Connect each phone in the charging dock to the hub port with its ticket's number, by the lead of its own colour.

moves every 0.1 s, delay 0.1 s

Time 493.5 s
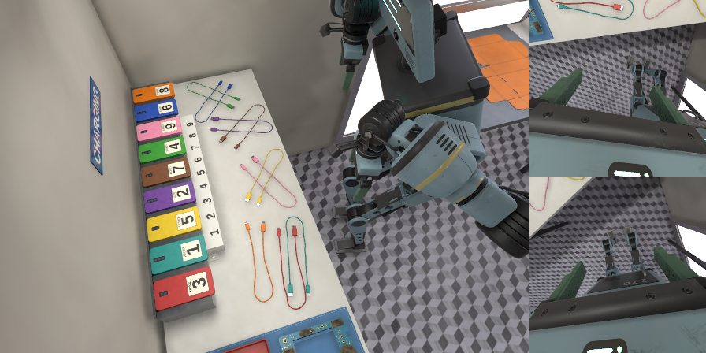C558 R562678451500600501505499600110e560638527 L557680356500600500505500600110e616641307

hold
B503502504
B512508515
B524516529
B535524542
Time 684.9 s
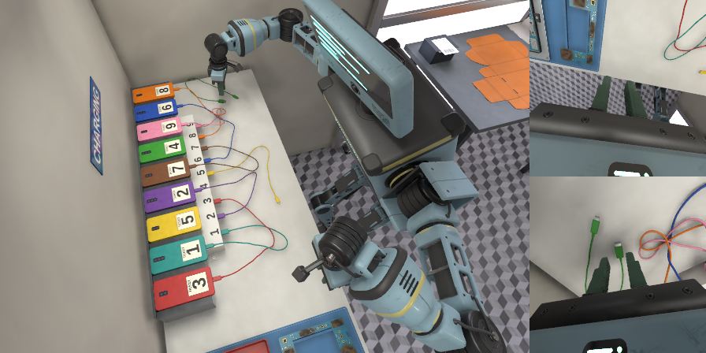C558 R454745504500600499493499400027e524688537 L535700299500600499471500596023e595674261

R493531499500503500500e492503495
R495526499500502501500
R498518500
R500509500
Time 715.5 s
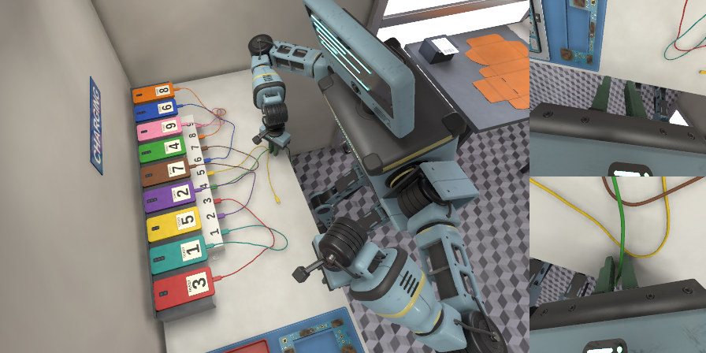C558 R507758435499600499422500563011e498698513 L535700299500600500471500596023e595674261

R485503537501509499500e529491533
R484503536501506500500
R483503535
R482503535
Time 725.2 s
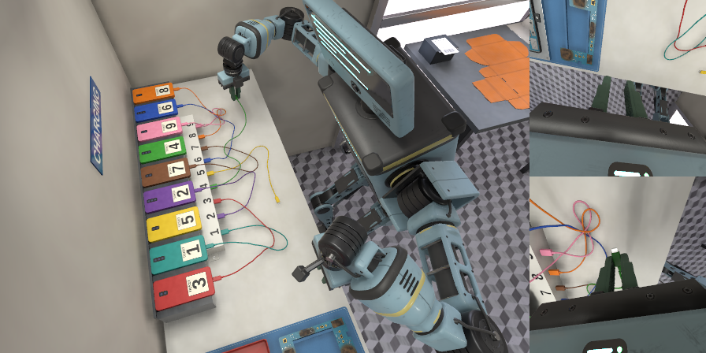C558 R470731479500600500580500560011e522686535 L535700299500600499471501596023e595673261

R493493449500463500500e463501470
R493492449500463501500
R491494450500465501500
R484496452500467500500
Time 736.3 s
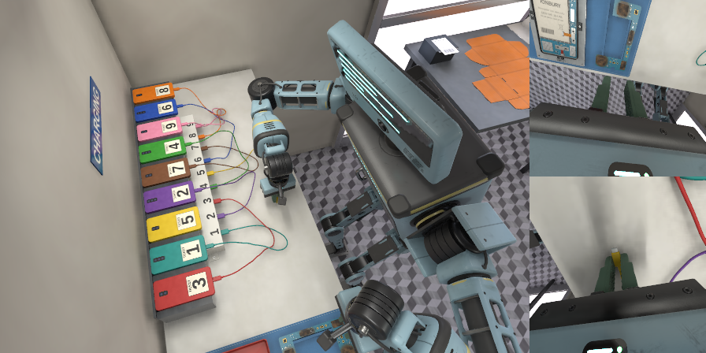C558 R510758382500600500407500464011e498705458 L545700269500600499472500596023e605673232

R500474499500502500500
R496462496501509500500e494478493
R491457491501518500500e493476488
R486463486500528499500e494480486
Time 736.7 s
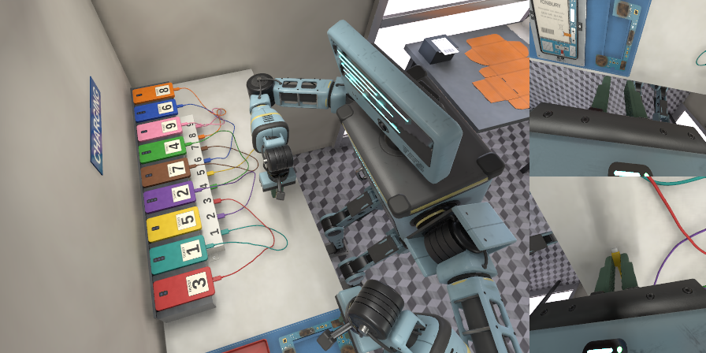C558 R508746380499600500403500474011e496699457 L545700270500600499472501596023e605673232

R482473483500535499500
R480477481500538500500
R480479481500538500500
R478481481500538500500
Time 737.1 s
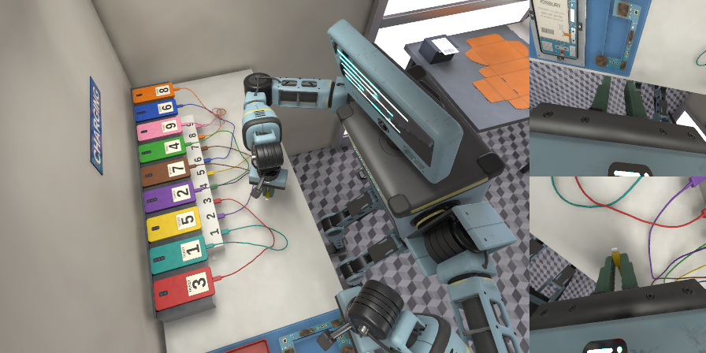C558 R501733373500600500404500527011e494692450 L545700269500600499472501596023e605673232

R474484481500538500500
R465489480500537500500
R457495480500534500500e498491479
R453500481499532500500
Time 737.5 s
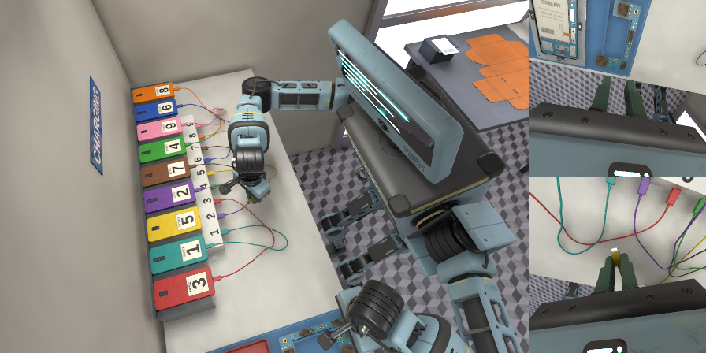C558 R487727364501600501433500575011e493688441 L545700270500600499472501596023e605673232

R452503481499530501500
R454509482500523501500
R457516485500515501500
R463516488500507501500
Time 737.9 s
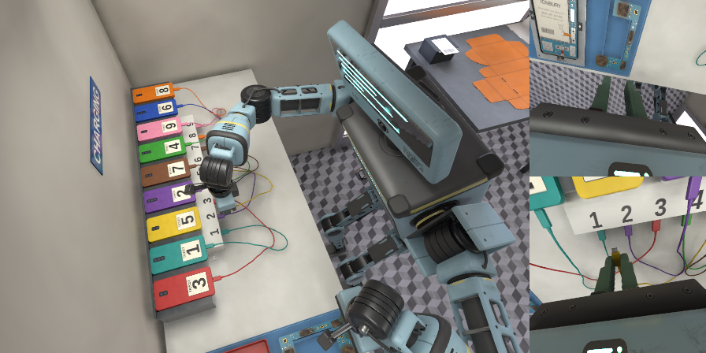C558 R467730356501600500468500595011e492687429 L545700269500600499472501596023e605673232

R471512491
R484506495
R495503499
hold
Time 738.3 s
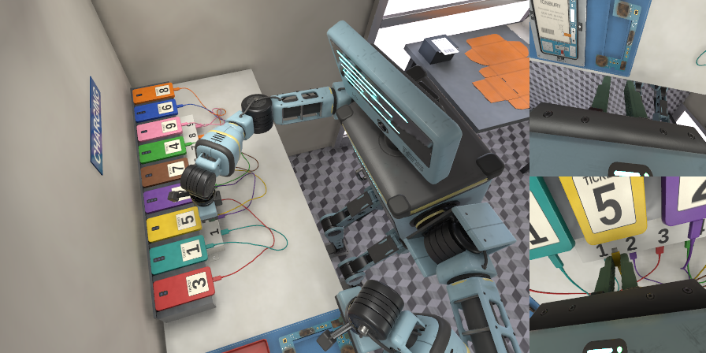C558 R457734353500600500472500596011e493688420 L545700269500600499472501596023e605673232

hold
R496500502
R492500504
R492500502
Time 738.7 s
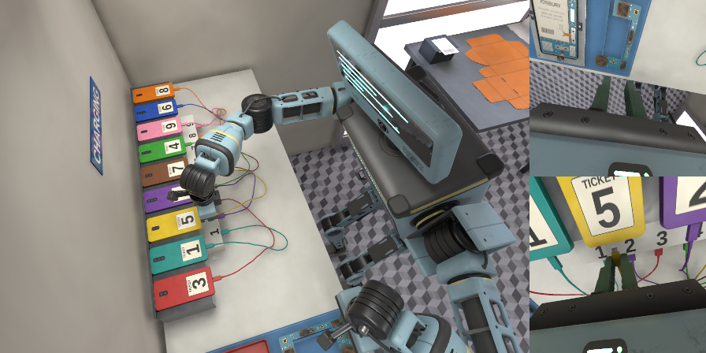C558 R455734354500600500471500596011e493688420 L545700269500600499472500596023e605673232

R493500499
R491500498499500501500
R490501497499500502500
R490501497
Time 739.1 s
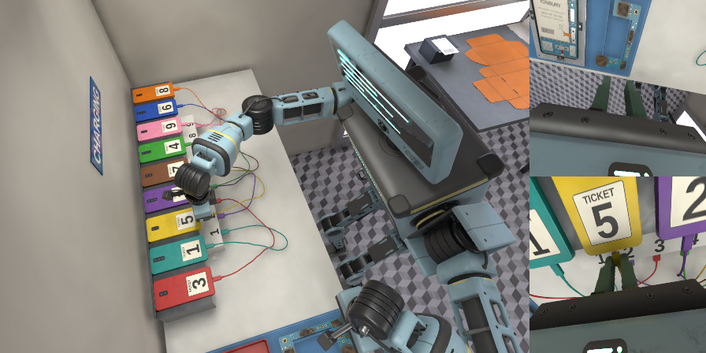C558 R452734354500600500471500596011e494688419 L545700269500600499472500596023e605673232

R489501497500500502500
R490501497499500503500
R491501498
R495500499499501501500
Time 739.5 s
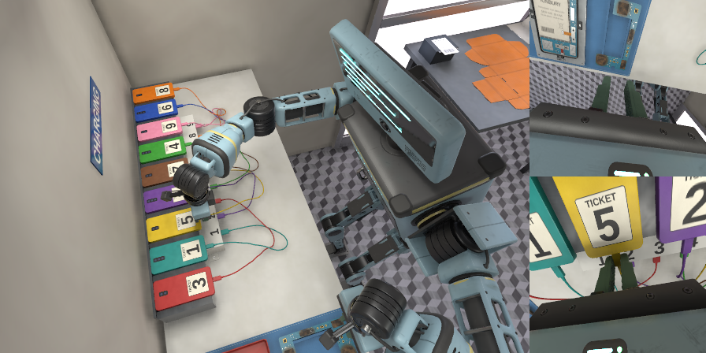C558 R452734353500600500471500596011e494687416 L546700270499600499472500596023e605673232

R500500500500501500500e499496504
R500500501
hold
R500500500
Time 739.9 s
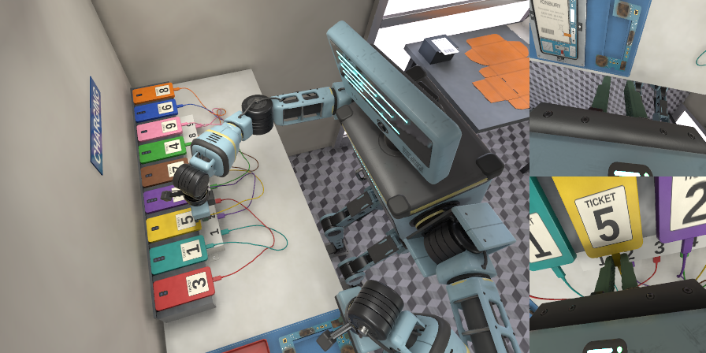C558 R452734354500600500471500596011e494686418 L545700269500600499472500596023e605674232

hold
R500500500500500500534
hold
hold
hold
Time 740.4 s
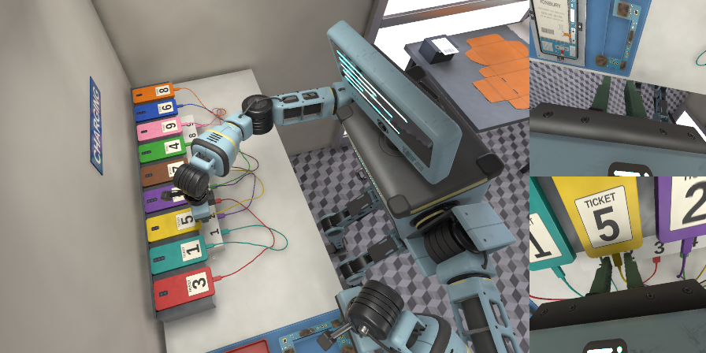C558 R452734354500600500471500596028e494687418 L545700269500600499472500596023e605674232

hold
hold
R500498500
R502488502
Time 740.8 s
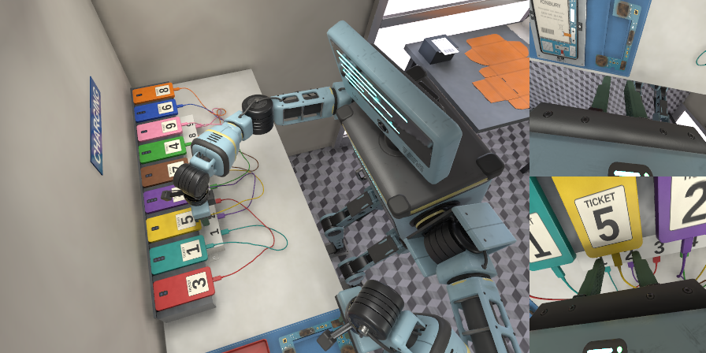C558 R452734354500600500471500596045e494687418 L545700269500600499472500596023e605674232

R505476505
R511468516
R516465528
R517468536
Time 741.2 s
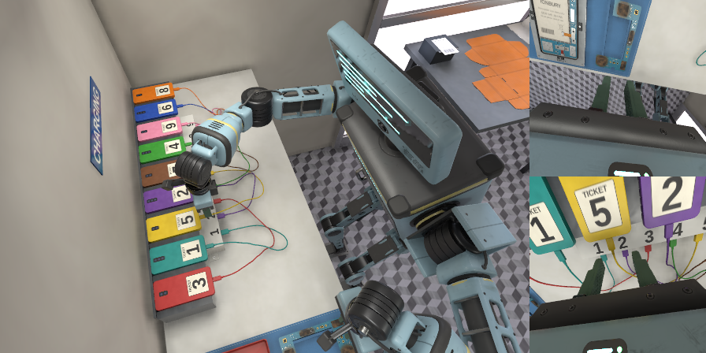C558 R455723358499600500471500596045e493683423 L545700269500600499472500596023e605674232

R519471539e500483544
R521476541e503479546
R522480543e507477548
R522487545e510485549
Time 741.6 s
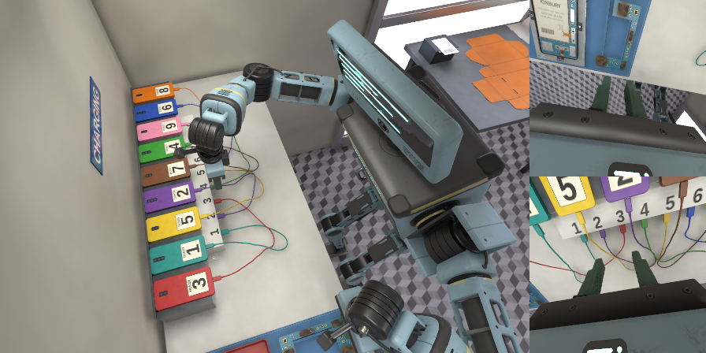C558 R463711376499600500471500596045e493676442 L545700269500600499472500596023e605673232

R523490546
R523493546
R523494547e517497547
R523493546e523492546
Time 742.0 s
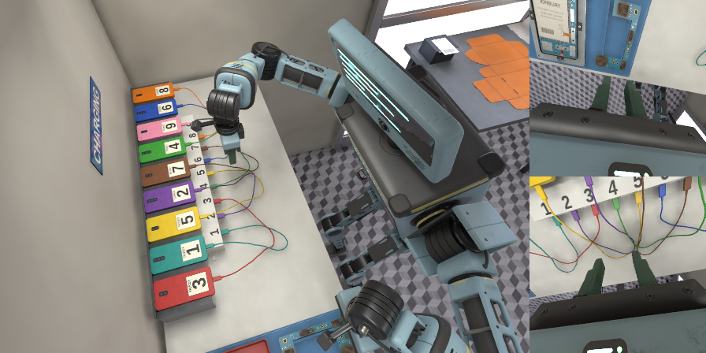C558 R473707396499600500472500596045e498672463 L545700270500600499472500596023e605673232

R523493546e524496543
R523493546e526500541
R523493546
R523493546
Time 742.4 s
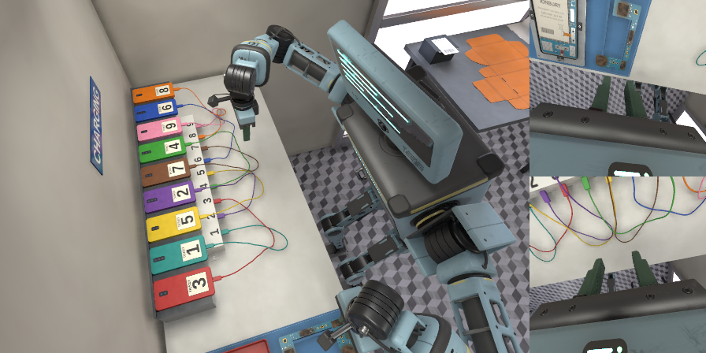C558 R484703416499600500472500596045e509671483 L545700269500600499472500596023e605673232

R522493545
R519494538
R514495529
R507498515
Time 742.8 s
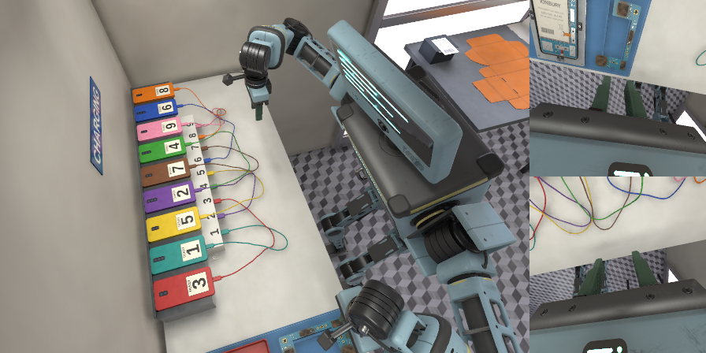C558 R493700434499600499472500596045e522674498 L545700270500600499472500596023e605673232

R502499504
hold
hold
hold
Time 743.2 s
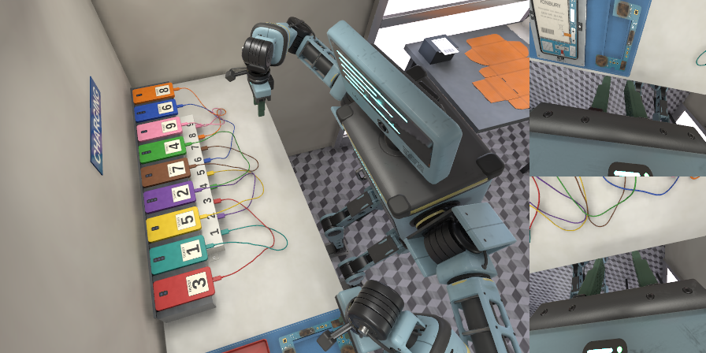C558 R494700436500600500471500596045e525675500 L545700269500600499472500596023e605673232

hold
hold
hold
hold
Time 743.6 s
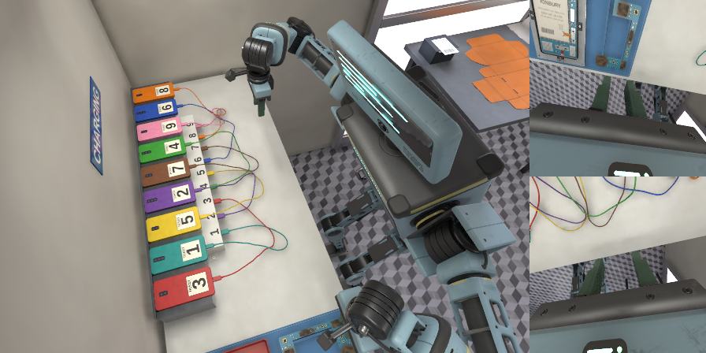C558 R494700436500600500472500596045e525675500 L545700269500600499472500596023e605673232

hold
hold
hold
hold
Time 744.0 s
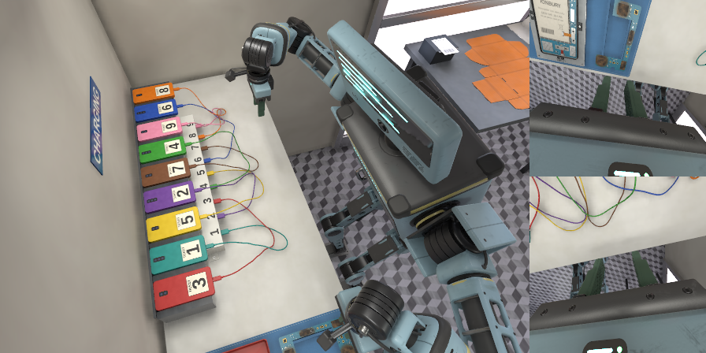C558 R494700436500600500472500596045e525675500 L545700269500600499472500596023e605673232

done
